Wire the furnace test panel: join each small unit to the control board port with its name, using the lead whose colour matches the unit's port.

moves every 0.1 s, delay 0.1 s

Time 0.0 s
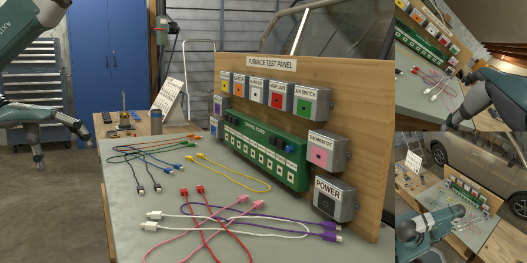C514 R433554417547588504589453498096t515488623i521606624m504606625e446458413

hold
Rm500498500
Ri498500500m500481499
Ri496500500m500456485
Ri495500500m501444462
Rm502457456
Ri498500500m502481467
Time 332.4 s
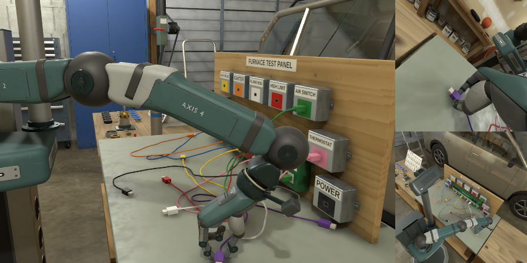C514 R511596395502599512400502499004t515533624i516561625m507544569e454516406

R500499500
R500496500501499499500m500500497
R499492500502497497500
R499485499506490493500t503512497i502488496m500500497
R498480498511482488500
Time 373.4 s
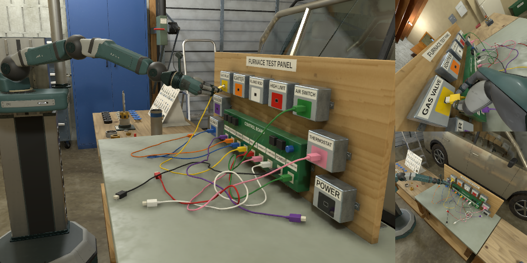C514 R518540570592520533527528408004t512533624i519559626m506545563e379503606

R501500500500500500500
hold
hold
hold
R501500500
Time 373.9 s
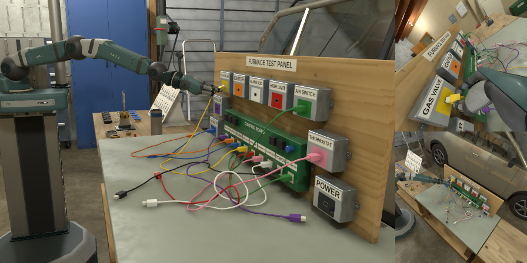C514 R518541570592520533527529408004t512533624i519559626m506545563e379504606

R502500500
R502498500
R501495500
R501493501
R501493501t508519494m500500499
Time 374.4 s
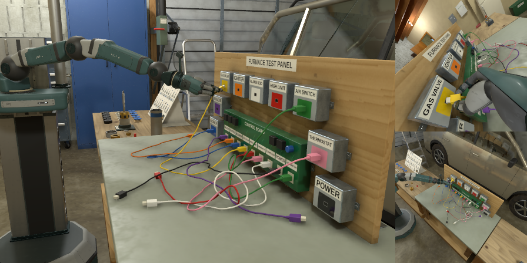C514 R518540570592520533527529408004t510533624i519559626m506545563e379503606

R501493501
R501493501
R502495502
R503496503
R502497504t507518494
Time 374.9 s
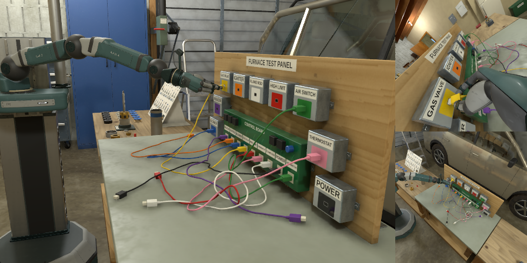C514 R518538570592521533527529408004t510533624i519559626m506545562e379503606

R502497505
R501497505500499499500
R500497506
R501498507
R502498507
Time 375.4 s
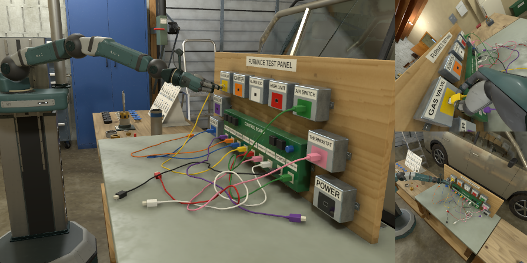C514 R518538571592520534527529408003t510534623i519560626m506545562e379501607

R502499507
R503499507
hold
hold
R502497510t507521493i502475490m500500501
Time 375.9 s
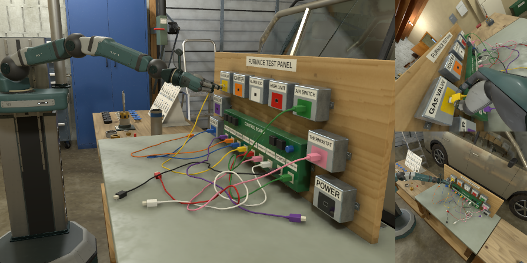C514 R518538571592520534527529408003t510535623i519560626m506545562e379501607

R501496512500499500500t508533485i504464481
Rt510539479i508459475
R502498509i509458475
R503498510
R504498511
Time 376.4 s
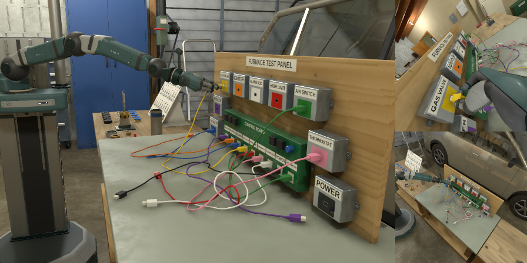C514 R517537572592520534528529408002t510536623i516561626m506545563e379500607

R505498512499498500500
R506499513
R507499514
R508499515
R509499515500498499500
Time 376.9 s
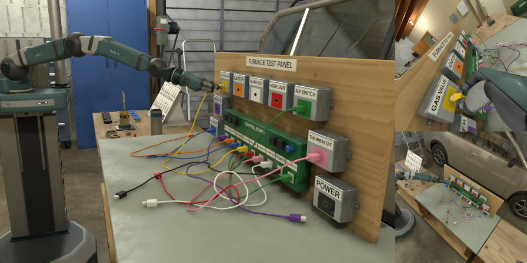C514 R518537573591521535528529408002t509537623i516562626m506545563e379501608

R510499515
R509500517
R509501517
R510501515
R510501513
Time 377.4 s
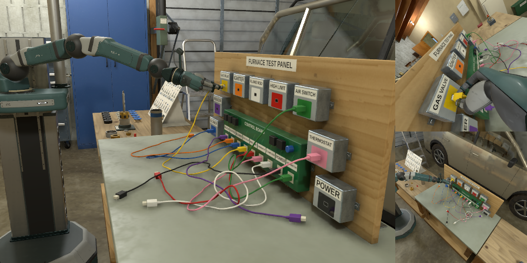C514 R519537573592520535529528408001t508539622i516564626m506545563e379503608

R510500513
R511499513
R510498515
R509499517
R510501517
